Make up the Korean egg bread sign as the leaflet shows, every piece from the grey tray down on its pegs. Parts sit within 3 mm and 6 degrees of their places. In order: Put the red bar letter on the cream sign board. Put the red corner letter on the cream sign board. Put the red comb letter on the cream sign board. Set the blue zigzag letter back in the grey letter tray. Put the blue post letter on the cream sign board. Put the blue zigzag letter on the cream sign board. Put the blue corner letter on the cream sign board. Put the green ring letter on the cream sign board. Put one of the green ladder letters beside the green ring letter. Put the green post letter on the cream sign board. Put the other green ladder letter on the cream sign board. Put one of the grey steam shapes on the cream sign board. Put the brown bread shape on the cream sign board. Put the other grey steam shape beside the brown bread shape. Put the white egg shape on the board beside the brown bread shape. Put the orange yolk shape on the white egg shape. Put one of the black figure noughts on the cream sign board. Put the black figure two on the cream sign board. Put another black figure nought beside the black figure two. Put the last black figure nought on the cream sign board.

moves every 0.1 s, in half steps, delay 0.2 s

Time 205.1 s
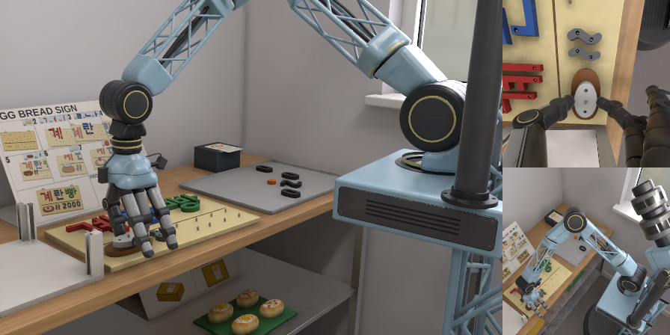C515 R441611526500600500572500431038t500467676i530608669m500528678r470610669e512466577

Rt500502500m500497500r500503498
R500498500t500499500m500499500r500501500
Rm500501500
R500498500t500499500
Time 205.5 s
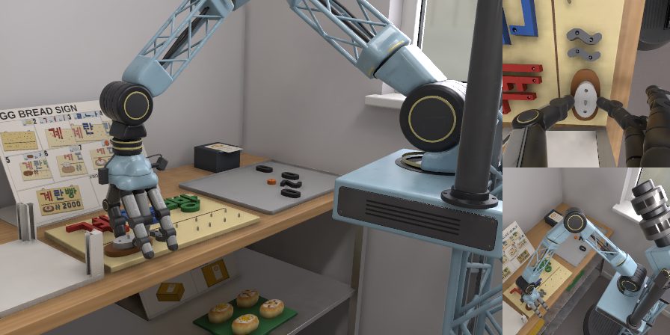C515 R441611526499600500572500431039t500467676i530608669m500529679r470611668e512466577

Rt500499500m500501500r500498501
R500494500t500499500m500501500r500497502
R501480503t500497500m500503500r500497502
R506466509500502500500i500503498m500504500r500501500
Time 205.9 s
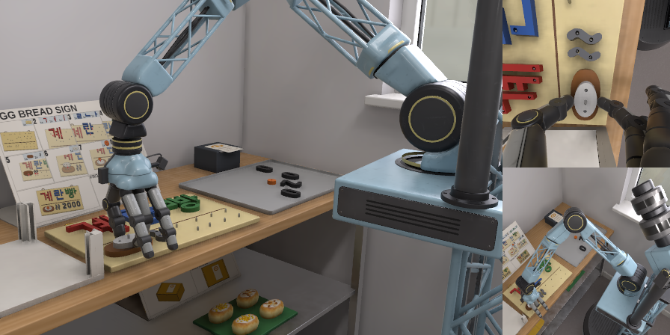C515 R441610526499600500572500431041t500465676i530608669m500530678r470609670e513465577

R522464535500506500500t500499500i500509493r500511492
R538472565500512500500i500512491r500513490e550468533
R551484594500518500500i500512491r500510492e561468545
R561492608500520500500r500508493
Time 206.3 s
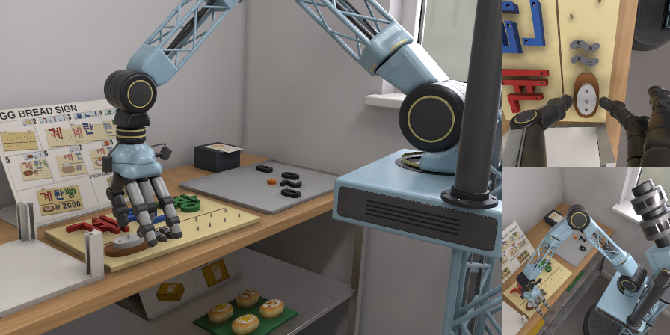C515 R444604533499600500569501428047t500464676i530615664m500534679r470616665e520460580

R567498614498522499500i500505496
R567498617498522499500r500504497
R568500620501522498500
R566500619501522498500r500501499
